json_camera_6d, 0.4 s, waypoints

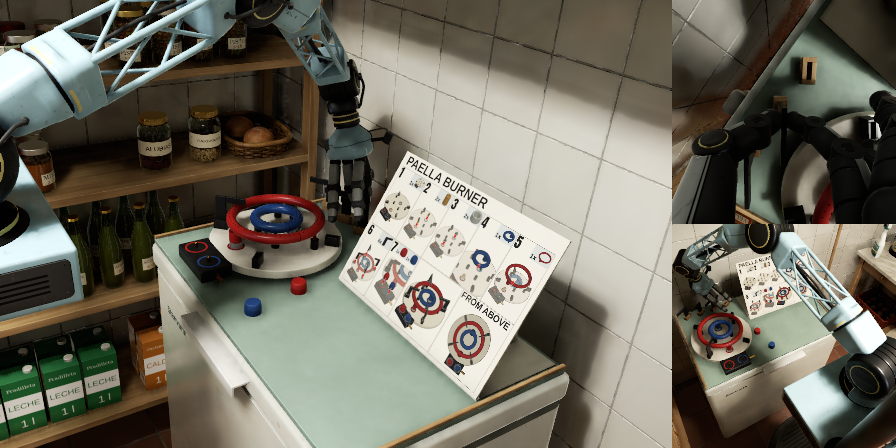R 61 -56 1569, 20 94 29, -40 35 -85, 0, tips 0 -13 176, 30 98 175, 0 10 178, -30 105 172. Base. Camera 1623, 5 -89 -46
{"arm": {"position": [0.061, -0.056, 1.569], "rotation": [0.896, -0.053, -0.442, -0.398, 0.347, -0.849], "gripper": 0.000, "thumb": [0.000, -0.013, 0.176], "index": [0.030, 0.098, 0.175], "middle": [0.000, 0.010, 0.178], "ring": [-0.030, 0.105, 0.172]}, "base": [0.000, 0.000, 0.000]}

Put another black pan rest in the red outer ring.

{"arm": {"position": [0.063, -0.106, 1.542], "rotation": [0.892, -0.050, -0.449, -0.406, 0.348, -0.845], "gripper": 0.000, "thumb": [0.000, -0.002, 0.171], "index": [0.030, 0.095, 0.177], "middle": [0.000, -0.007, 0.170], "ring": [-0.030, 0.108, 0.171]}, "base": [0.000, 0.000, 0.000]}
